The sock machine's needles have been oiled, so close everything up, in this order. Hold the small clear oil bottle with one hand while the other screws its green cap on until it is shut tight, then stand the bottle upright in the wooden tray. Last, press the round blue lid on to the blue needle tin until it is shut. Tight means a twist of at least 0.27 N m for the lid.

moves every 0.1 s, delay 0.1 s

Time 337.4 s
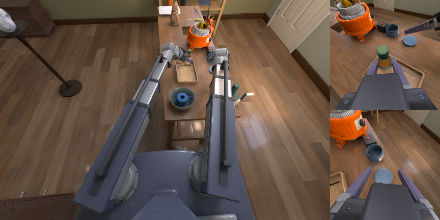C561 R593658430533571562589500454080e566613366 L543654433557566549564501423038e498613378

R499524499e500523500 L499524499e500523499
R499521500e500523499 L499521499e499523499
R500517500e499521497 L499517500e498521498
R500509500e500512498 Le499512499
Re500503499
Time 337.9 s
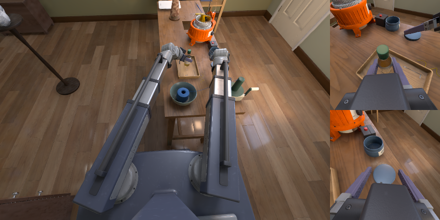C561 R593657430533570563589500454080e566613366 L542653433559564550564501423038e498613378

hold
R499499499 L500500499
hold
L500499499500500500522
hold
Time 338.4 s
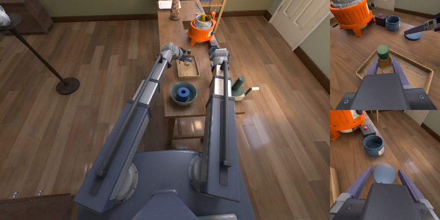C561 R592657429533570563589500454080e566613366 L543654432558564550564501423038e498613378

L500500500
hold
hold
hold
hold
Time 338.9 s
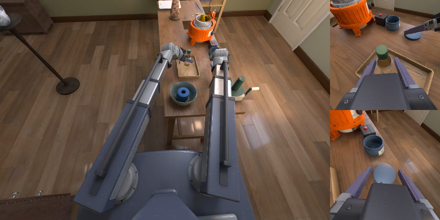C561 R592657429533570563589500454080e566613366 L543654433558565549564501423060e498613378

hold
hold
hold
R500498500 L499498499
R500494500e500496499 L499493499e499496499
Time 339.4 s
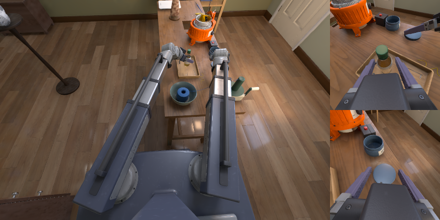C561 R592657430533570563589500454080e566613366 L543654432558565549564501423060e498613378

R500487499e500489499 L499487500e500489499
R499483499e500484499 L500483500e500484500
R499485499e500487499 L500486500e500487500
L500492499
R500498500
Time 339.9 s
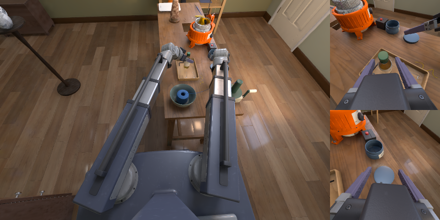C561 R592657429533570563589500454080e566613365 L543654433558564550564501423060e498613378

hold
hold
hold
R499503499498499501500 L495499496
R499507499495499502500 L489499491
R500512500492500504500 L484499486
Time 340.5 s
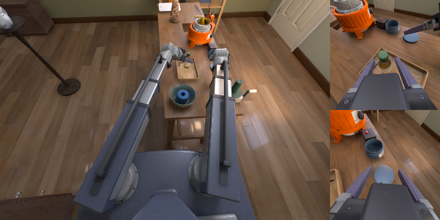C561 R592659429532572561589499454080e566613367 L541654431558564550564501423060e496613376

R500514500491500505500 L482499484
R499515499490499505500 L480499483
R499514498490499505500 L480499483
R499512499490500505500 L481499484
R500511499491500505500 L483499485
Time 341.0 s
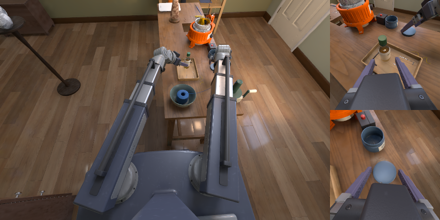C561 R592666429524584548589500455080e571613375 L531654423558564550564501423060e488613367

R500508499493500504500 L486499488
R500506499495500503500 L489499491
R499503499497499501500 L494499495
hold
R499499500500500500500
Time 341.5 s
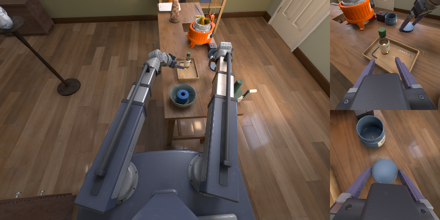C561 R592669429520589541590500455080e573613379 L526654419558564550564501423060e483613363

R500499500500500500460
R500499500500500500460
R500498500500500500460
R499498500500500500460
R499499500500500500490
R500499499500500500490
R500499499500500500490
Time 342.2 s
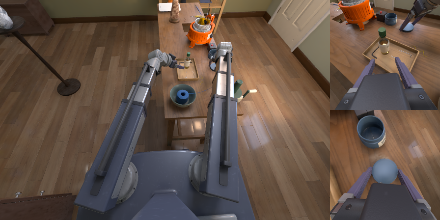C561 R592669429520589541590500456074e573613379 L526654419558565550564501423060e484613364

hold
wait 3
R500497500 L499496499
R500490500e499492500 L499490499e500492499
R499481500e499483499 L499481499e500483499
R499474499e498478498 L500474500e500478499
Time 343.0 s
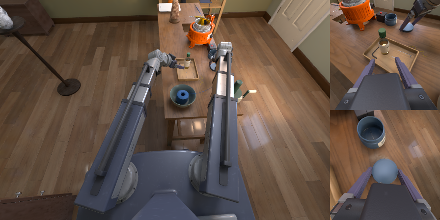C561 R592669429520589541590500456074e573612379 L526654419558564550564501423060e483612363

R500470499e498476497 L500471500e499476498
R500471500e499477497 L500471500e499477498
R500474500e500477500 L499475499e500477499
R500481500e501481502 L499482499e501481500
hold
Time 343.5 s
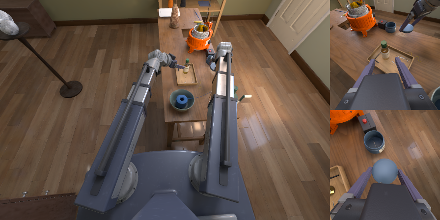C561 R592669429520589541590500456074e573613379 L526654419558564550564501423060e483613363

L500498500
hold
R499499499
hold
R499499503
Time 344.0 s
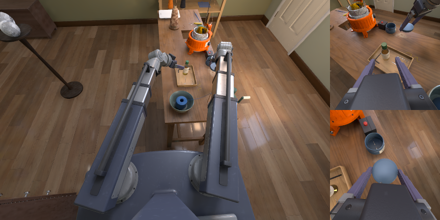C561 R592669429520589541590500456074e573613379 L526654419558564550564501423060e484613363

R500499514500498500500
R500499526500495500500
R501499538500492500500
R501499544500491500500
R501499544501491500500
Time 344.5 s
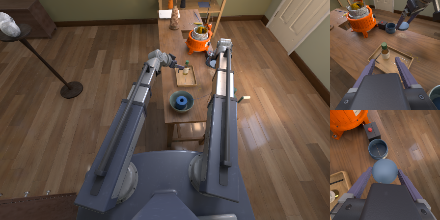C561 R593669444516589542594500465074e576613393 L526654419558564550564501423060e483613363

R500498539501492500500
R500498532501494500500
R500499523500496500500
R500499512
R500498503501499500500
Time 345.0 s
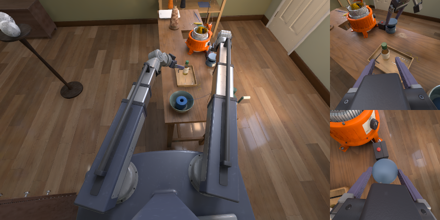C561 R593669458512589543596500474074e580613407 L526654419558564550564501423060e483613363

hold
hold
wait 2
R499500499
R499501499 L500500499
R499502500 L500502499
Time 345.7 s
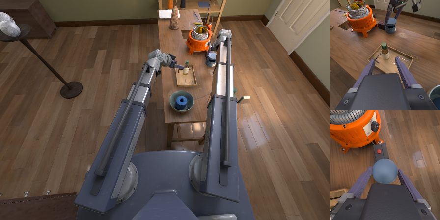C561 R593669458512589544597500474074e580613406 L526654419558564550564501423060e483613363

R499503500 L499502500
R500502500 L499502500
R500503499 L499502499
R500503499 L500503499
R500503499 L500503499
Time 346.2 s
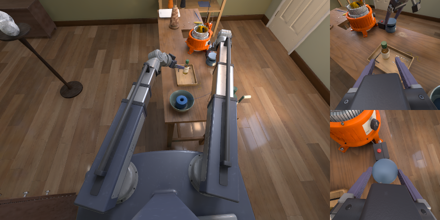C561 R593669458512589544597500474074e580613406 L526654419558564550564501423060e483613363

R500504500 L500504500
R499504500 L499504500
R499504499 L499504500
R499504499 L500503499
R500504499 L500504499
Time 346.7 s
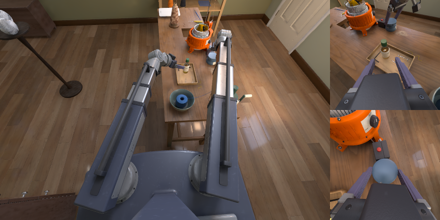C561 R593669458512589544597500474074e580613406 L526654419558564550564501423060e483613363

R500504500 L500504499
R500503500 L499503499
R500503500 L499503499
R499503499 L499503500
R499503499 L500502500
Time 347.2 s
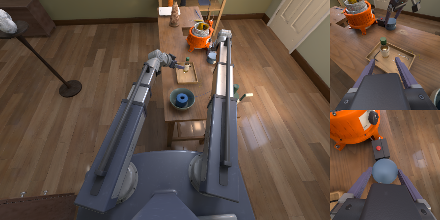C561 R594669459512589545597500474074e580613407 L526654419558564550564501423060e483613364

R499503500 L500502500
L500502500
R500499500500500500500 L500499500
hold
hold
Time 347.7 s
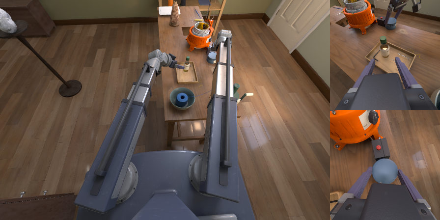C561 R593669458512589545597500474074e580613406 L526654419558564550564501423060e484613363

hold
hold
R499499500500500500510
hold
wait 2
R500499500
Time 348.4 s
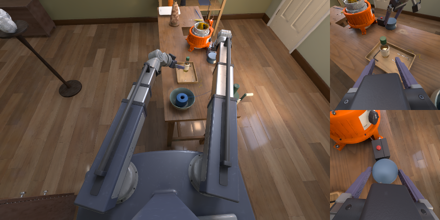C561 R593669459512589545597500474080e580613406 L526654419558564550564501423060e484613363

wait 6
R500499499
hold
hold
hold
R500496500 L499497500
R500490500e500492500 L499491500e500492500
R499482499e500484500 L499482499e500484500
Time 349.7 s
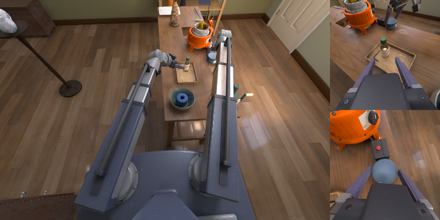C561 R594669458512589545597500474080e580613406 L526654419558565550564501423060e484613364

R499474499e499479498 L500474499e499479498
R499469499e499477496 L500469499e498477498
R500469500e499477496 L500469500e498477498
R500470500e499477498 L499471499e499477499
R500472500e500477500 L499473500e499477500
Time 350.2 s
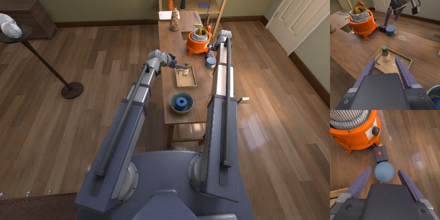C561 R594668458512588546597500474080e580614405 L526653419559563550564501423060e483614363

R500473499e500477500 L499474500e500477500
R499477499e501477503 L500478500e502477502
R499484500e500484503 L500486499e502484501
hold
hold
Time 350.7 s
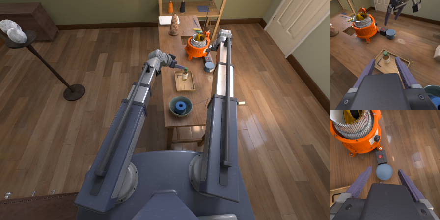C561 R594669459512589545597500474080e580613406 L526654419558565550564501423060e484613364

R500500499
hold
hold
hold
hold
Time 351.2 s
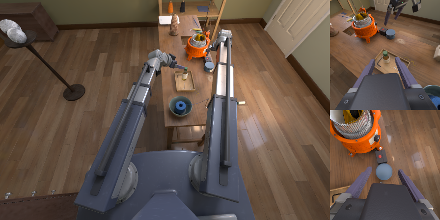C561 R594669458512589545597500474080e580613406 L526654419558565550564501423060e484613363

hold
hold
hold
hold
hold
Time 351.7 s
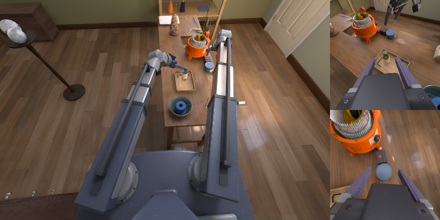C561 R594669458512589545597500474080e580613406 L526654419558565550564501423060e484613363

done
